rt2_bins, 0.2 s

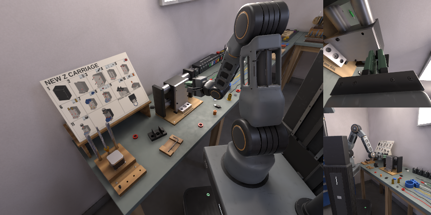R 178 -445 210, 61 -77 -20, 6 -21 98, 9. Base. Camera 337 301 637, 0 -80 -61, -100 6 -8

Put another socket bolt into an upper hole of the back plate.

0 107 107 112 106 121 135 255 128 128 128
